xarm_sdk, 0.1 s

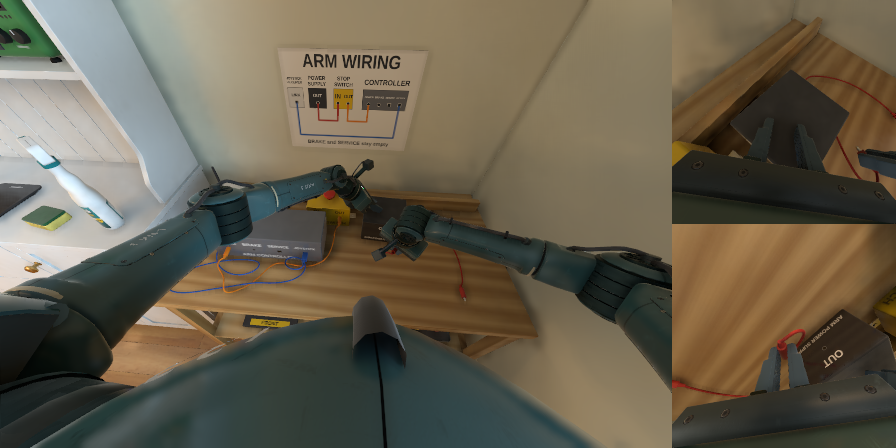R 512 -114 69, 36 -3 -93, 54 82 18, 12. L 651 -46 106, 33 -62 -71, -88 -47 0, 30. Base. Camera 106 11 612, 66 9 -75, 13 -99 0
right.set_servo_cartesian([511.7, -113.9, 68.6, 168.9, 18.0, 143.3])
right.set_gripper_position(90)
left.set_servo_cartesian([650.6, -46.2, 105.6, -179.7, -45.0, -62.2])
left.set_gripper_position(231)
base.move(0.0, 0.0, 0.0)

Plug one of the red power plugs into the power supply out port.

right.set_servo_cartesian([517.7, -103.9, 69.3, 170.1, 22.9, 152.3])
right.set_gripper_position(0)
left.set_servo_cartesian([650.4, -45.5, 98.7, -179.4, -44.3, -62.4])
left.set_gripper_position(230)
